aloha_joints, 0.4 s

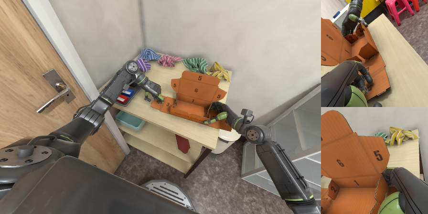R joints 22 34 -33 100 63 -35 46, 520 -65 834, 3 86 -50, 100 -3 1, 96, tips 13 -15 121, 20 114 119, 4 109 124, -11 110 120, -26 106 101. L joints 41 30 -21 74 78 -94 -72, 510 216 805, 0 -7 -100, -3 100 -7, 26, tips 16 -18 107, 16 -74 107, 6 -44 74, -9 -40 65, -21 -39 59. Torso joints 372. Base. Camera 93 27 1334, 59 22 -78, 35 -94 0
[0.709, 0.521, -0.370, 1.287, 1.358, -1.648, -1.249, 0.27, 0.016, -0.018, 0.107, 0.016, -0.074, 0.107, 0.006, -0.044, 0.074, -0.009, -0.040, 0.065, -0.021, -0.039, 0.059, 0.389, 0.593, -0.582, 1.738, 1.096, -0.611, 0.805, 1.00, 0.013, -0.015, 0.121, 0.020, 0.114, 0.119, 0.004, 0.109, 0.124, -0.011, 0.110, 0.120, -0.026, 0.106, 0.101, 0.372, 0.000, 0.000, 0.000]

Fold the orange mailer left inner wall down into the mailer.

[0.704, 0.496, -0.396, 1.311, 1.322, -1.626, -1.219, 0.29, 0.016, -0.017, 0.106, 0.015, -0.077, 0.107, 0.007, -0.043, 0.075, -0.009, -0.040, 0.066, -0.021, -0.039, 0.060, 0.388, 0.594, -0.582, 1.734, 1.102, -0.616, 0.808, 1.00, 0.010, -0.006, 0.123, 0.020, 0.108, 0.121, 0.004, 0.098, 0.126, -0.011, 0.105, 0.122, -0.027, 0.106, 0.101, 0.371, 0.000, 0.000, 0.000]
